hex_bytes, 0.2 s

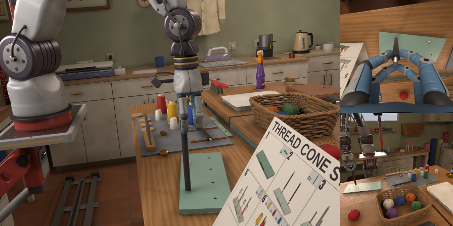R 34 256 769, 1 100 0, -6 0 100, 9, tips 18 -13 147, 18 12 145, -18 5 143, -18 -5 143. Base. Camera 458, -2 27 96, 100 8 0

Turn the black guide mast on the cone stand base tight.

815799809806808D9BFFF800800800800800800800800800800800800800800800
